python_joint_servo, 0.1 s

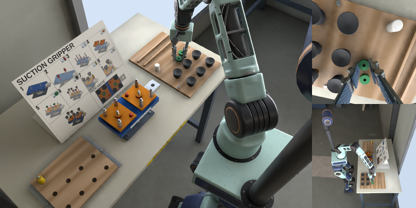R joints 42 50 -3 90 4 40 -158, 424 -383 840, 0 0 -100, 93 37 0, 27. Torso joints 383. Base. Camera 43 483 1794, 29 -50 -82, -86 -51 0
arm.servo_j([0.731, 0.866, -0.058, 1.573, 0.066, 0.702, -2.765])
arm.gripper.move(0.027)
torso.move(0.383)
base.move(0.000, 0.000, 0.000)

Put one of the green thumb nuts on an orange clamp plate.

arm.servo_j([0.731, 0.822, -0.057, 1.580, 0.060, 0.738, -2.761])
arm.gripper.move(0.000)
